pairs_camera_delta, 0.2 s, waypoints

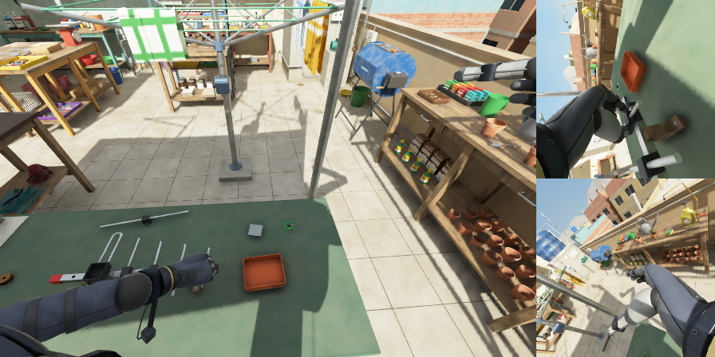R 286 -128 262, -32 -38 87, 95 -13 29, 96, tips 15 -12 123, 21 106 124, 4 106 125, -13 107 122, -28 104 102. L -187 266 640, -5 11 99, -100 6 -5, 10, tips 13 -28 124, 16 -61 125, 6 -45 63, -10 -43 56, -22 -42 51. Base. Camera 721, 0 -73 -69

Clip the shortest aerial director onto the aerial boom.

R: position x=+0 y=-1 z=+1 rotation rx=-0.1 ry=+0.0 rz=+0.0 | L: position x=-1 y=+1 z=+1 rotation rx=-0.8 ry=-0.3 rz=+0.4 grip=+2 thumb thumb_x=+0 thumb_y=+3 thumb_z=+0 index index_x=+0 index_y=-2 index_z=+0 middle middle_x=+0 middle_y=+0 middle_z=+0 ring ring_x=+0 ring_y=+0 ring_z=+0 little little_x=+1 little_y=+1 little_z=+1 | base forward=+0 left=+0 turn_left=+0.0
